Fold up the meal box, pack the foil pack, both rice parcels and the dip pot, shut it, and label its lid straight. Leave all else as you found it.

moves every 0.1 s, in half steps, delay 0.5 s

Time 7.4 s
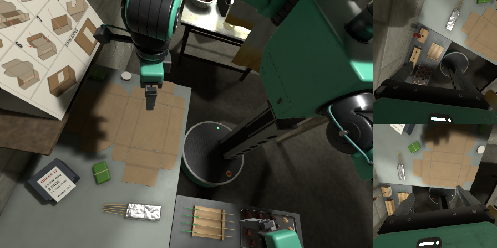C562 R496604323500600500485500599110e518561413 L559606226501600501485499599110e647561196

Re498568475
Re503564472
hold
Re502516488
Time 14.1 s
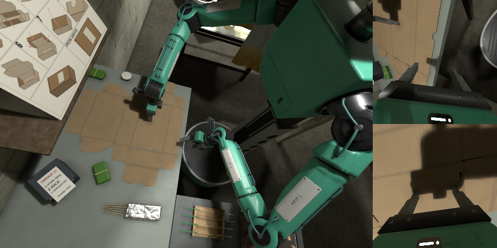C562 R501719365499600500513500599090e534629444 L548714322446584507583555489085e603650231

R533520500 L496506499
R516520503
hold
hold
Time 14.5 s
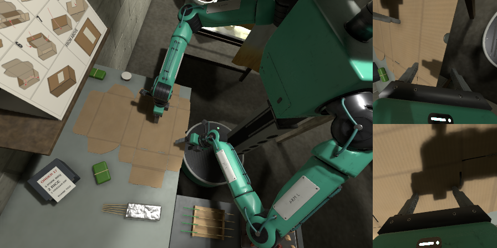C562 R514719363498600500514500599090e535630447 L543721322446584507583554489085e602651232

L500498500500502500500
L496496497500502500497
L496480497500502498500
L498458500499500494493
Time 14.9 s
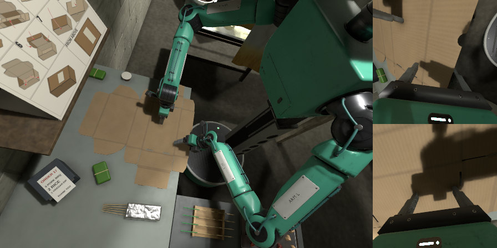C562 R515719363499600500514500599090e536631447 L543721321446584507583554489085e602651233

L494448501498498487500
L485446503497500483492
L477450504497500483500e453472504
R514522502 L468454506497500483493
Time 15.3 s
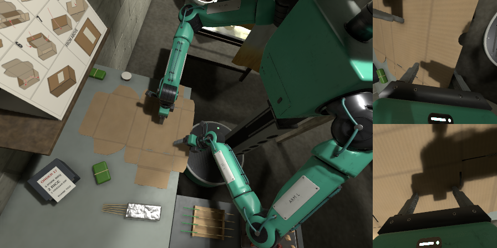C562 R515719363499600500514500599090e536631447 L543719321447585508584553488077e601650232

L460460507499500484500
L456468508499500486497
L450476509499500492500
L446482508499500496500
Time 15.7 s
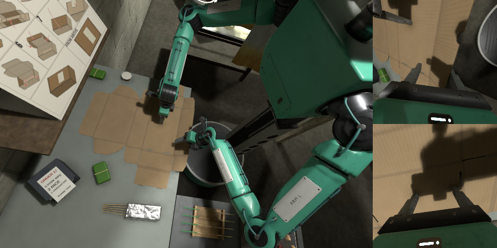C562 R515719363499600500514500599090e536631447 L541710321456590506589544487069e594646231

L444494508
L442504508
L446516508
L450526507
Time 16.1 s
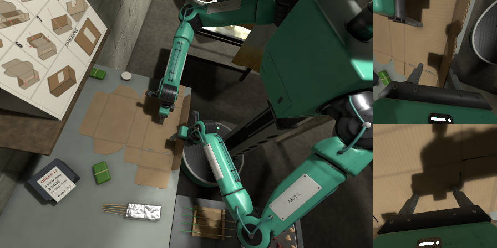C562 R515719363499600500514500599090e536630447 L531703323466594505593534487062e586642234

L466520506
L486506501502498502491
L514492499
R513518504 L546480494501500504479
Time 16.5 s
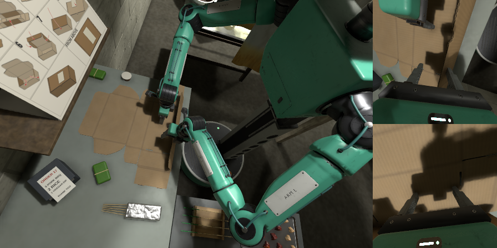C562 R515719363499600500514500599090e536630447 L520706324467594505593533486061e580641239

R515488509494498499500 L569482492499500506500
R515444517486500499500 L575492489499500508476
R507404519481500503500 L579506492501500508500
R504396521481500503497e506452570 L575514491502500511485
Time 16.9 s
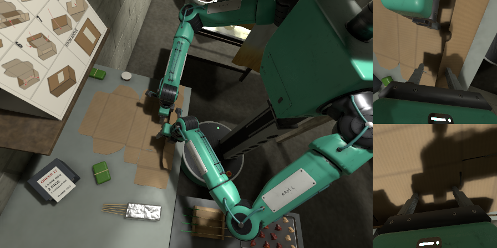C562 R515719363499600500514500599090e536630447 L519706324467594505593533487052e579642240

R495412528478498500500e513454572 L552514493e530506483
R483434538472496495493e527462576
R468464553467494492500e542470583 L502500500500500500500
R458492566459492489494
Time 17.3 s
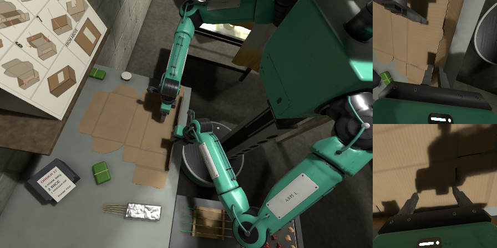C562 R517706366498600491514510599090e537627457 L536705322462592505591538487006e588643233

R450504574456490486500
R448506576455490488493
R446508576457490488500 L500478500499500494500
R446508576457490488493 L498450500498500487500
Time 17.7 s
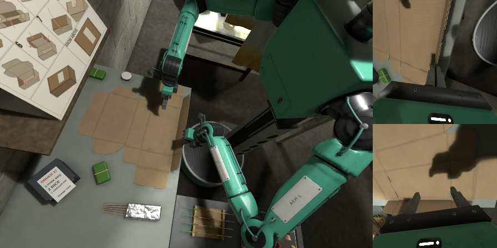C562 R514695374501596473512527596080e543618473 L540706321460591506590541487003e592644231

R446506576455488488500 L494432501497500483500
R450506574455488490500 L496430501497500481500
R471514537469492494500 L496430501499500482500
R497528491486498498500 L498430502499500482500
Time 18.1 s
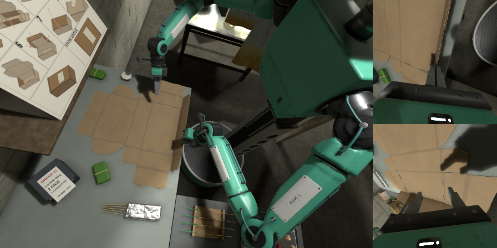C562 R502696390513582445509555583067e554618485 L540705321461592505591539487003e591644231

R513536462 L500452500498500487500
R515538460 L500480498
R515536462
R515536462e489518474
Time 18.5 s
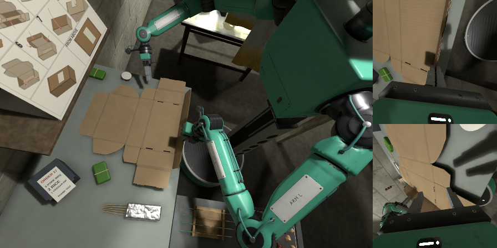C562 R492698404523561424509576564060e556626482 L539690322474597503596526487003e584638231

R511526475e489510480
Re494506489
hold
hold
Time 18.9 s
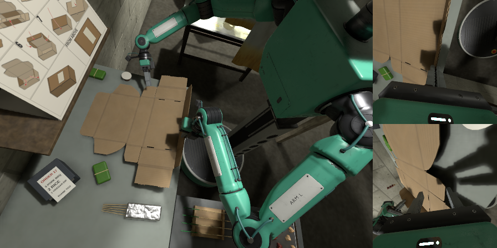C562 R494706397524560423509577563060e556632477 L539684322480598502597521486003e580636232

R502500500502500500485 L504520499501500504500
R502500498502500500470 L504540499503500509500
R502500498 L504550499502500511500
R503500496500500500484 L504548501502502511500
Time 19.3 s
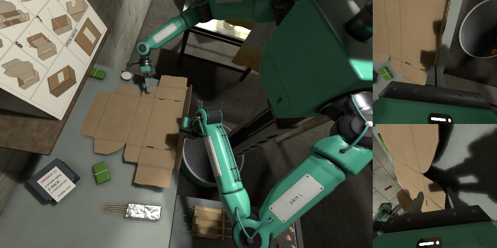C562 R495710394523560424509577563060e555633475 L539684322479598503597521486003e580636232

R502502498 L506550499501502508500
R502502498500500500484 L504550499501502508500
L505550497501500508500
L505546495499500508527
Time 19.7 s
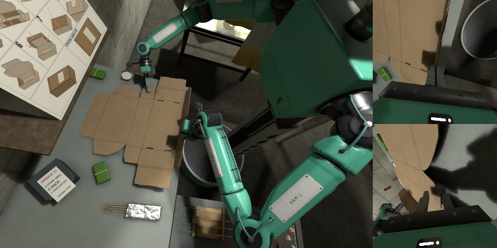C562 R495711394523561424509576564020e555633475 L539693322474596504596526487003e584639232

R501500504 L503528494499500506500
hold
hold
hold
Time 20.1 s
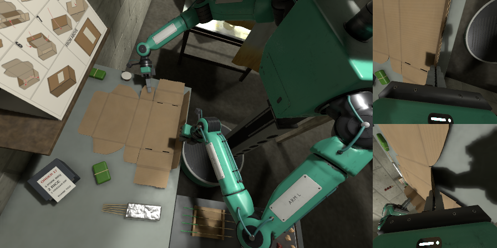C562 R495711393523560423510577563002e555634475 L539704322468594505594533487003e589643232

hold
R504496499502500500500 L504492499500500500515
R503494492519500497500 L514464499500498500500e493486493
R501490486538498495500 L523438498500494500516
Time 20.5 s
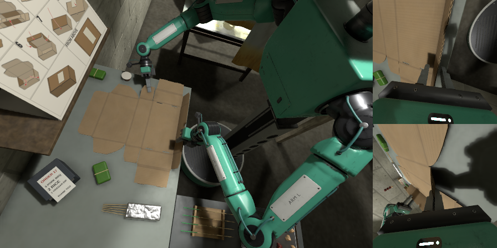C562 R495711394523561424509576564002e554634475 L539706322466594505593534487030e590644232

R497486481546498494500 L512442500503476494500
R499486482546498492500 L491464504508454491508
R499488484546500492500 L474482511510434488500
R499490482546500494500 L467494516511420484508
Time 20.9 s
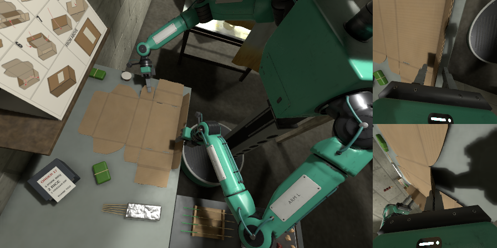C562 R495711393523564427510573568002e554632475 L540703322466594505593534487045e590643231

R501492482546500494500 L464500520513416482500
R500492480546500492500 L464500520513416484508
R500492480546500492500e445476421 L464498518513416484500
R499492482544500494500 L464498518513416484508e487528563
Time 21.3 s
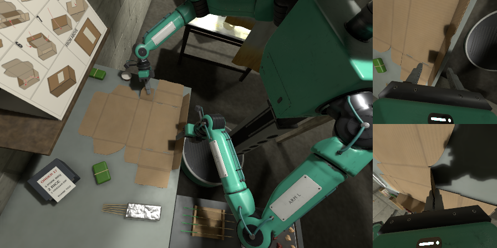C562 R495709389528584453513546588002e544623470 L539694323471596500594529518064e588645236

R500494488527500497500 L464500520513418486500
R503496496511500498500 L464504522511422486509
L465526526508444489500
L464548530505468495508
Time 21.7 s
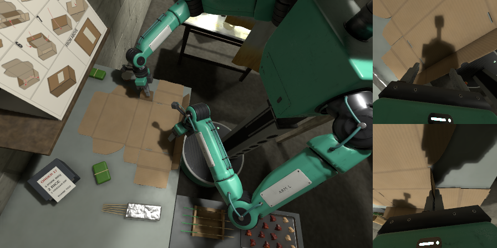C562 R494708385532593483515513598002e533618458 L531694327486599495567513573080e585654250

R502498498 L464568528502486498500
L464576528500496502505
L471574523500500502500
L479564516
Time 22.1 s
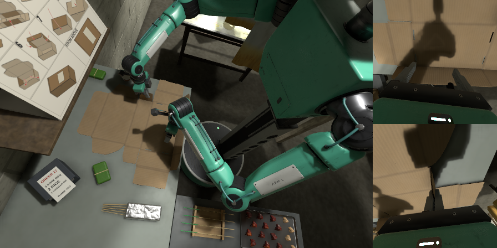C562 R494707384533594495515500599002e530616452 L522699333500600500518500598105e584659263

L488550508
L498536502
L502518498
hold
